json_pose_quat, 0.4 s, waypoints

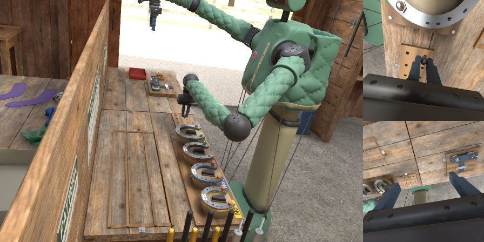R 755 -270 1370, 0 0 -100, 0 -100 0, 110. L 552 54 948, 1 -1 -100, 100 -4 1, 14. Base. Camera 977 1530 1664, -24 -86 -44, -97 19 15
{"right": {"position": [0.755, -0.270, 1.370], "rotation": [0.001, 1.000, 0.000, -0.001], "gripper": 0.110}, "left": {"position": [0.552, 0.054, 0.948], "rotation": [0.004, 0.722, 0.692, 0.000], "gripper": 0.014}, "base": [0.000, 0.000, 0.000]}

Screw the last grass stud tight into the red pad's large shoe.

{"right": {"position": [0.755, -0.271, 1.370]}, "left": {"position": [0.539, 0.165, 0.977], "rotation": [-0.002, 0.404, 0.915, 0.001], "gripper": 0.010}}
